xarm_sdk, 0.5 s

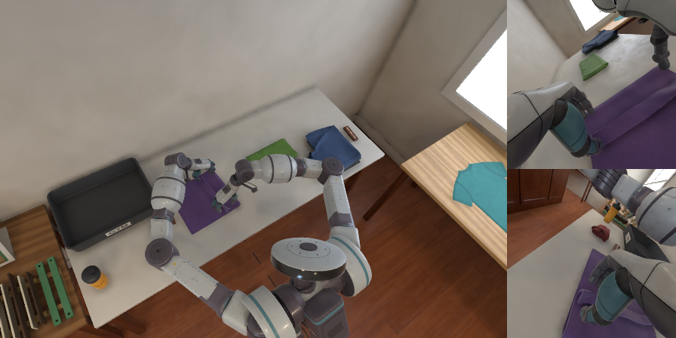R 673 14 52, 0 -3 -100, 4 100 -3, 55, tips 22 20 153, 30 96 154, 6 96 155. L 889 18 47, 0 -8 -100, -3 100 -8, 56, tips 22 -20 153, 30 -96 155, 6 -96 155. Base. Camera 50 409 1546, 41 -36 -84, -56 -83 8
right.set_servo_cartesian([672.7, 13.6, 51.8, -178.2, 0.3, 178.0])
right.set_gripper_position(394)
right.move_thumb(21.7, 20.4, 153.1)
right.move_index(30.1, 96.0, 154.4)
right.move_middle(6.0, 95.8, 154.5)
left.set_servo_cartesian([889.1, 17.8, 47.1, -175.3, -0.3, -178.0])
left.set_gripper_position(399)
left.move_thumb(21.5, -19.7, 153.1)
left.move_index(29.8, -96.1, 154.7)
left.move_middle(5.8, -95.8, 154.7)
base.move(0.0, 0.0, 0.0)

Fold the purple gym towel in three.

right.set_servo_cartesian([671.8, 4.9, 49.2, -191.1, 0.2, 177.4])
right.set_gripper_position(393)
right.move_thumb(21.8, 19.7, 153.2)
right.move_index(30.1, 96.1, 154.4)
right.move_middle(6.2, 96.1, 154.6)
left.set_servo_cartesian([888.6, 6.4, 48.7, -189.4, 0.0, -178.0])
left.move_thumb(21.4, -19.4, 153.2)
left.move_index(29.9, -96.1, 154.7)
left.move_middle(5.8, -95.9, 155.0)
base.move(0.0, -0.2, 0.0)
